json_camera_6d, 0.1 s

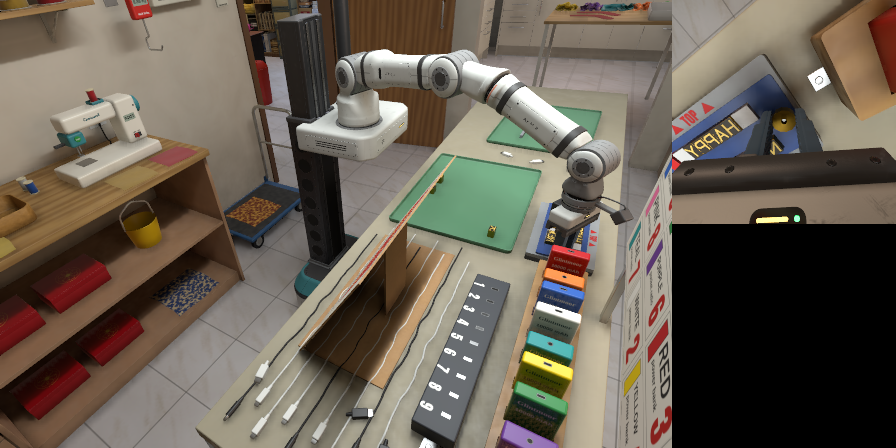R 519 58 860, 8 81 59, -86 35 -36, 25. Base. Camera 642, -9 -80 -59
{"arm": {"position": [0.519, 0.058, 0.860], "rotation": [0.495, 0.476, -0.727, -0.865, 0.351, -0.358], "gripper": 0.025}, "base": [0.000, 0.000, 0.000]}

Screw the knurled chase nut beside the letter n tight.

{"arm": {"position": [0.518, 0.058, 0.862], "rotation": [-0.011, 0.596, -0.803, -0.996, 0.063, 0.061], "gripper": 0.017}, "base": [0.000, 0.000, 0.000]}
